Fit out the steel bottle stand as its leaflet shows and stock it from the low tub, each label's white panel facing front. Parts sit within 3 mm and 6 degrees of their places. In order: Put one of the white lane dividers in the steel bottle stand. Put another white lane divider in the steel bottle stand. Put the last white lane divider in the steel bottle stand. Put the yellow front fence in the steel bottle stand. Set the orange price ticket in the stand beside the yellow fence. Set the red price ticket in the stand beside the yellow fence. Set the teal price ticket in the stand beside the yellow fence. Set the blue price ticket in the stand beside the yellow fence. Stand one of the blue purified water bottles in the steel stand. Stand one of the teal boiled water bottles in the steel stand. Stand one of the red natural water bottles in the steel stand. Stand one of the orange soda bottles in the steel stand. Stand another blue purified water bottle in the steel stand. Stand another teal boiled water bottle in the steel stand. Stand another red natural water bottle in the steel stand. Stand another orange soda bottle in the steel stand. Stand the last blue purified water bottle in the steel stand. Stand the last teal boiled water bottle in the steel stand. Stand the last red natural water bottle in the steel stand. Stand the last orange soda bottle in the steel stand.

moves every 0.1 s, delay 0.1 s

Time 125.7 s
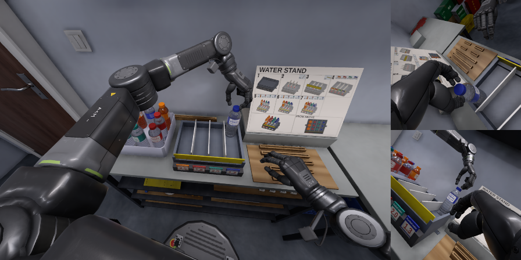C548 R562612308471571564472430565016t515531624i524562626m506562626r490540566l479539560e634570208 L536587364499600500407499536034t515477624i524429625m506429626r490459566l479461559e455549333 E519545

L446499494500486499500l500500501e432498498
L443504493500486500500m501499499e432500492
L443507492499486500500e436503488
L444505492499486500500m500499500
L444505492499486500500
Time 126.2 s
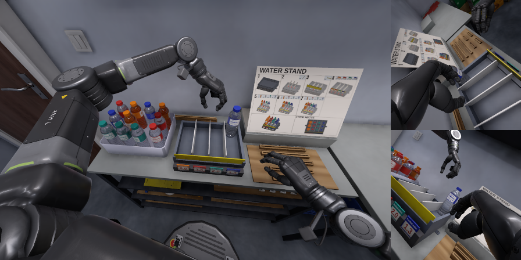C548 R562612308471571564472430565016t515531624i524562626m506562626r490540566l479539560e635571208 L511589362500600500401500514034t515478624i524429625m507428625r490459566l479461560e422550329 E519545

L444505492500486500500t500501500i500499500
L444506492500486500500
L443506492500486500500e451502468
L444505493499486500500e454501465
L444505493499486501500
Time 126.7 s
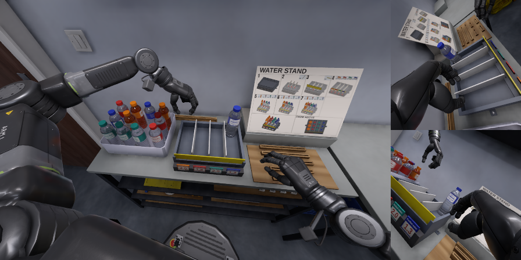C548 R562612309471571564472430565016t515531624i524562626m506562626r490540566l479539560e635571208 L483592358500600500401500490035t515478624i524428625m506428625r490459566l479461560e396552315 E519545

L444506493500486501500
L444506493500486500500
L444506493500486500500
L446506493500487501500m500499500
L449505493500487501500
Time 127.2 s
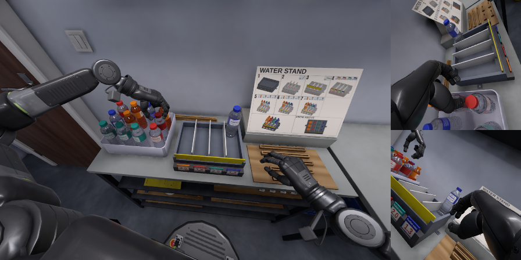C548 R562612309471571564471430565016t515531624i524562626m506562626r490540566l479539560e635571208 L453596355500600501407500464036t515478624i524428625m506428625r490459566l479461560e379554294 E519545

L456505494499489500500
L462504496499490500500
L467503497500492500500
L473502497
L482501498
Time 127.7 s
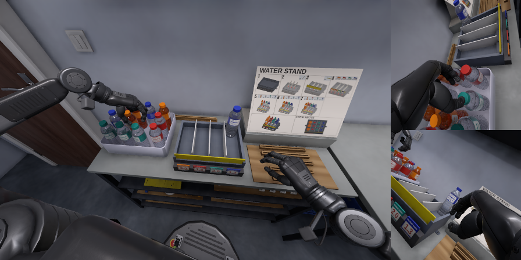C548 R563612309471571564471430565016t515531624i524562626m506562626r490540566l479539560e635571209 L435598353500600500413501452036t515478624i524428625m506427625r490459566l479461560e372555279 E519545

L492500499
hold
hold
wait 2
L502500501
hold
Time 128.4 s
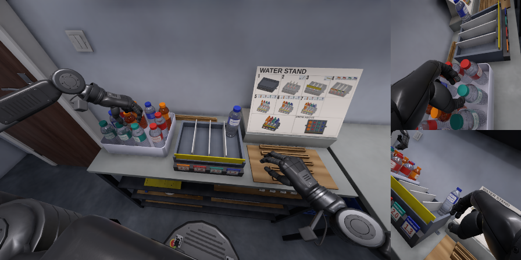C548 R563612309471571564471430565016t515531624i524562626m506562626r490540566l479539560e635571208 L434598352500600500412500452036t515478624i524428625m506427625r490459566l479461560e371555278 E519545

L502500501
hold
hold
L501507501
L501515501
L501518500
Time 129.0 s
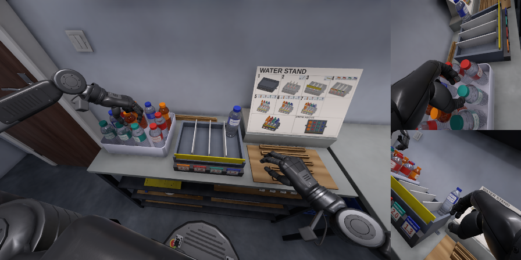C548 R563612309471571564472430565016t515531624i524562626m506562626r490540566l479539560e635571209 L435600353500600500412500452036t515478624i524428625m506427625r490459566l479461560e372555278 E519545

L501514500
L501508500
hold
hold
Lt500498500i500502500m500503500
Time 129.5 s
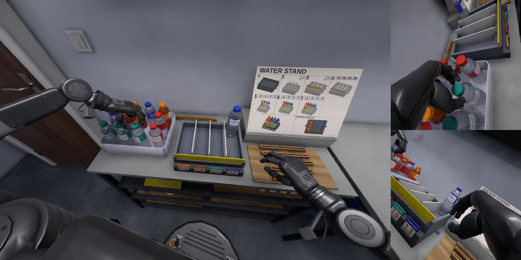C548 R563612309471571564472430565016t515531624i524562626m506562626r490540566l479539560e635571208 L435605353500600500412500452036t515478624i524428625m506427625r490459566l479461560e371555278 E519545

Lt500493500i500508500m500509500
Lt500489500i500511500m500512500
Lt500490500i500510500m500508499
Lt501500500i499500500m500501499
Lt501488497i499504498m500506497r500500498l500500499
Lt503477492i498509496m500511495r500500497l501500497
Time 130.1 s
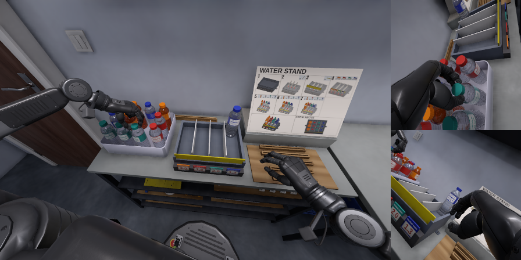C548 R562612309471571564472430565016t515531624i524562626m506562626r490540566l479539560e635571208 L435605353500600500412500452025t515474625i524435626m506434626r490459566l479461559e371555278 E519545

Lt503469488i498514495m499515493
Li498514495m499515493r500500497l501499497
L501495500500499500500i498516495m499517493r500500497l501499497
L501491500
L501482501500498500500r500500497l500500498
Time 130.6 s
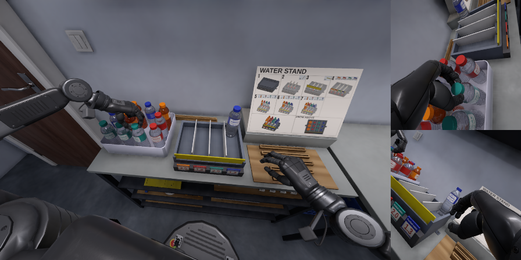C548 R563612309471571564471430565016t515531624i524562626m506562626r490540566l479539560e635571208 L435604353500600500413500451022t515472624i524435625m505435625r490459561l479460555e371555278 E519545

L501475501500497500500
L501464500500496500500r500500497l500500498
L501456500500496500500
L502449500500496501500
L502445500500495501500t503470488r499499498l500499499
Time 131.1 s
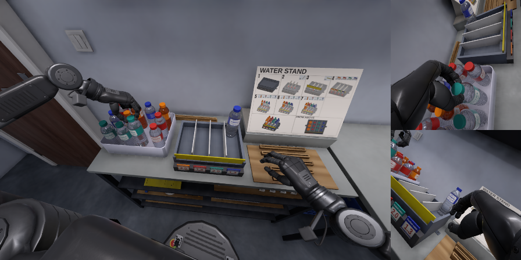C548 R563612309471571564471430565016t515531624i524562626m506562626r490540566l479539560e635571208 L435589353500600500416500446022t515472624i524435625m505435625r491460558l479460552e372555279 E519545

L503444500500494500500
L504446501499494500500
L510451503499494500500
L517459505500494500500r500498499l500499499e512489524
Re500498500 L527467506500494500500e514487526
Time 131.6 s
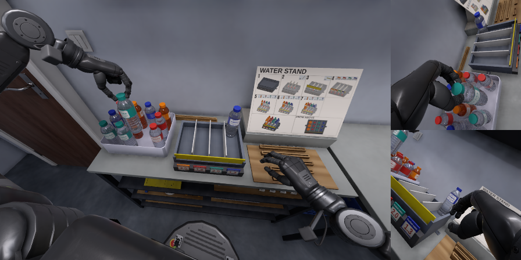C548 R563612309471571564471430565016t515531624i524562626m506562626r490540566l479539560e635571208 L438562354500600500422500437022t515472624i524435625m505435625r490458556l478459551e376552289 E519545

L534475508500495500500e517486527
L542486510500495501500e519488529
L549493511500494501500e522486530
L554499511500494500500e525487531
L556503510500494500500
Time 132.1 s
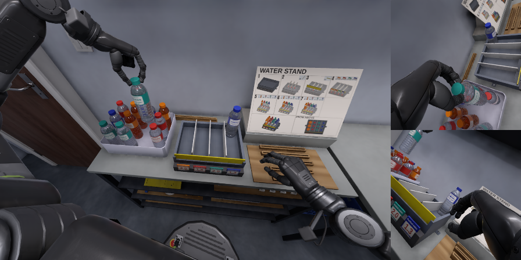C548 R562612308471571564471430565016t515531624i524562626m506562626r490540566l479539560e635571208 L459555358499600499429499430022t515472624i524435625m505435625r490457556l478458551e386544303 E519545

L556506509501494500500t502471488
L555508507501494500500
L554509506501494499500
L555511505500494499500
L555511505500494500500e539491525
